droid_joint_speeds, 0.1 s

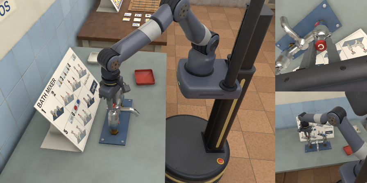R joints -40 52 52 0 75 -113, 513 378 1011, 0 0 -100, 45 89 0, 24. Torso joints 549. Base. Camera 430 1111 1732, -2 -75 -66, -100 1 2

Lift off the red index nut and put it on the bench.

[0.00, -0.01, 0.03, 0.01, -0.04, -2.05, 1.00, 0.000, 0.000, 0.000, 0.00]
